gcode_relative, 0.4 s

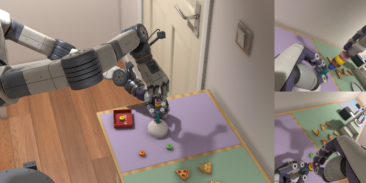R 599 -265 967, 1 0 -100, 36 -93 0, 6, tips 13 36 124, 24 56 125, 6 58 125, -10 43 55, -22 41 51. L 602 -263 877, -20 -96 -21, -98 20 -1, 6, tips 15 -35 125, 25 -55 126, 6 -57 125, -10 -43 56, -22 -42 51. Camera 179 -1392 1973, 23 74 -63, 95 -30 -1

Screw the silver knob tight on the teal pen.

T1 G91 G1 X-0.5 Y-0.9 Z-0.7 A0.1 B-0.1 C-2.9 S0.0
T2 G91 G1 X0.0 Y-0.1 Z0.0 A0.0 B0.0 C0.0 S0.0
